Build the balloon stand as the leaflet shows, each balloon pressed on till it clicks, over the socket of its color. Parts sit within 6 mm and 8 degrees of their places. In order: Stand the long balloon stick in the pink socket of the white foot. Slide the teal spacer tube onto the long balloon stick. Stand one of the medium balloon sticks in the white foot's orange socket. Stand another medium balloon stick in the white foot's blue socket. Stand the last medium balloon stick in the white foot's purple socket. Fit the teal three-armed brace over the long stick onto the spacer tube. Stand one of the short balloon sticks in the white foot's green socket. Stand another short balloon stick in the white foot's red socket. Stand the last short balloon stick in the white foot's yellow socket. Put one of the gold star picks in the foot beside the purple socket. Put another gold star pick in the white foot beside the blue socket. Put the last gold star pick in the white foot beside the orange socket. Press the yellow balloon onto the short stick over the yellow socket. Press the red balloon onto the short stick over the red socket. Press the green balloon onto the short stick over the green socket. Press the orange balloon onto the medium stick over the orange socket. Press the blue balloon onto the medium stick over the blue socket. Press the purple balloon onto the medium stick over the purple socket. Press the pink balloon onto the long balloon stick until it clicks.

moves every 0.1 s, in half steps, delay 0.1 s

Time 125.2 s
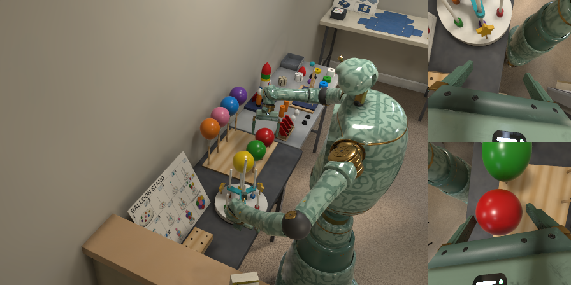C539 R578837683495590456401501514110e653789706 L544843541524587543587501451110e574761471

R499524487
R500512493
R501504498500500500460
R502500501500500500460
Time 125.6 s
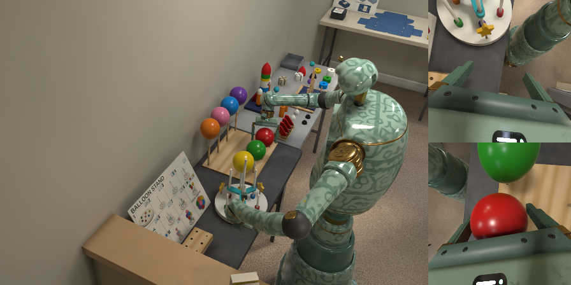C539 R578843680495590456401501514110e653792704 L544843541524587543587501451110e574761471

R502500501500500500460
R500498500500500500490
R500494500500500500490
R500474500500500500490
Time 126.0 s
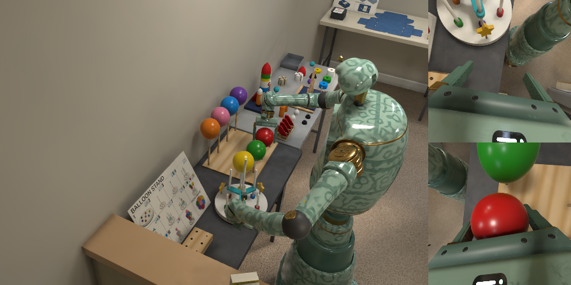C539 R578843680494590456401501514095e653792704 L544843541524587543587501451110e574761471

R501452498
R504442493e502480515
R510442485500502500500
R516442463498508499500
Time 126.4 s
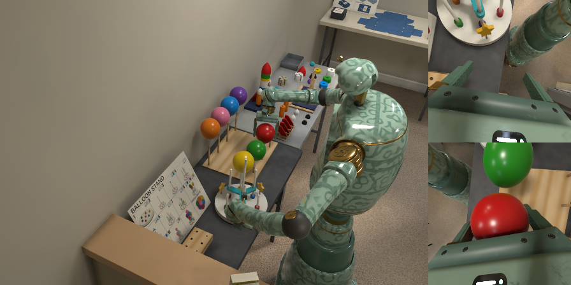C539 R578836679494590456401500514096e653788707 L544843541524587543587501451110e574761471

R523442438498514499500
R526444415498518499500
R524450399498522499500
R514458393498524499500
